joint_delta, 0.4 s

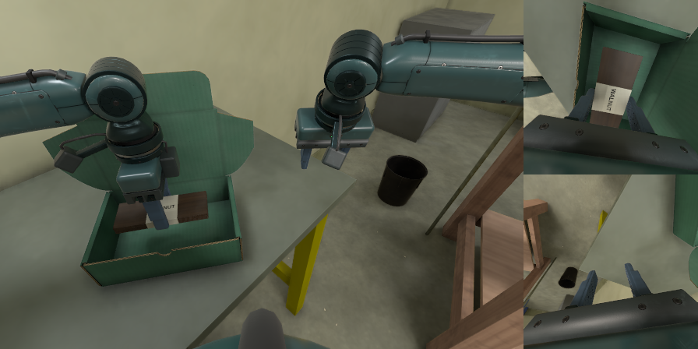R joints 105 34 -98 106 85 -82 72, 489 -111 134, 31 -1 -95, -2 100 -2, 50. L joints 97 47 -91 116 96 -92 -9, 398 171 105, -1 1 -100, 98 21 -1, 55. Torso joints 362. Base. Head 0 42. Camera 113 0 437, 74 0 -67, 0 -100 0

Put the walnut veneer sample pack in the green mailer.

L425500462501413561502494 B500500500
